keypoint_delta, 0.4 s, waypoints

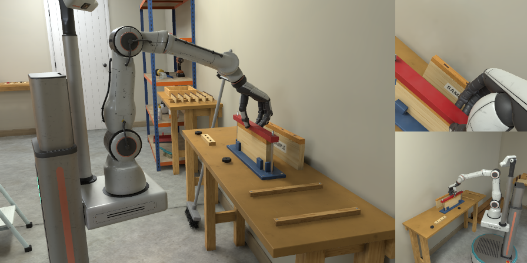R 233 340 1451, -1 100 0, 94 1 34, 27, tips 21 41 177, 30 91 177, 6 89 178, -18 86 172, -40 88 155. Base. Camera 511, -1 25 97, 100 2 0

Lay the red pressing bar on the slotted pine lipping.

R500486500493500499506500503t500496500i500505500m500506500r500506500l500506500 B500500500
